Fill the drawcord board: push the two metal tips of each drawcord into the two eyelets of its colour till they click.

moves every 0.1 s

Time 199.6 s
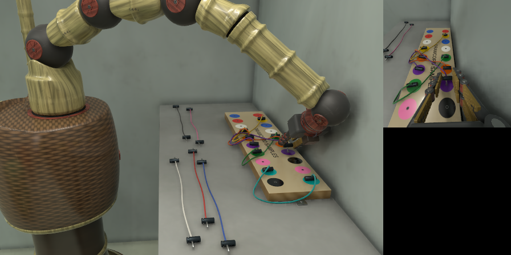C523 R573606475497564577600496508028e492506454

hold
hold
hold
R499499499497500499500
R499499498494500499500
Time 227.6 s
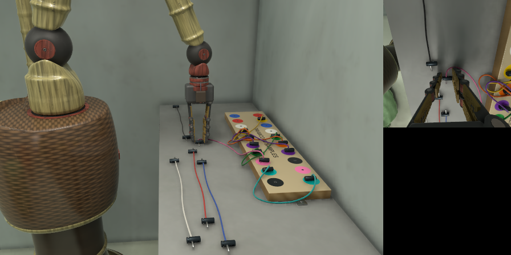C523 R506615508500600495599500510028e454455504

R500498495516500502500
R500498494517500502500
R500498495517501502500
R501497497516501501500
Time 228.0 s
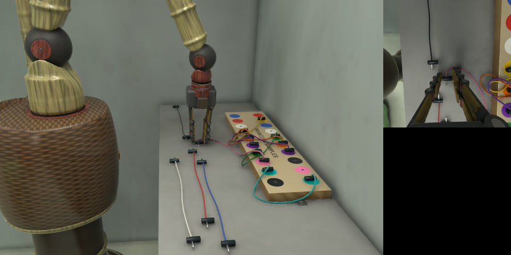C523 R506615506498599515599501510028e456456494

R501492498512500500500
R500486499508500500500
R500478500
R499474500502500500500
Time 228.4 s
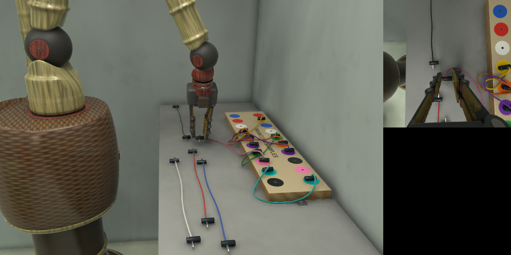C523 R506609506498596527599500510028e453455490

R499480500
hold
R499499500500500501500
hold
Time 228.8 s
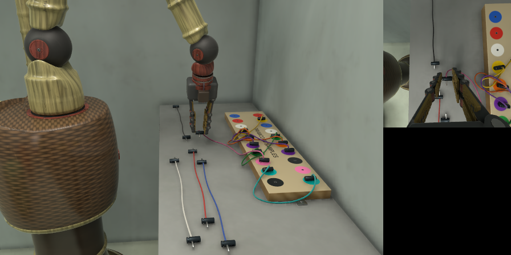C523 R506606506498596528599500510028e450452489

hold
hold
R501487497
R504474495
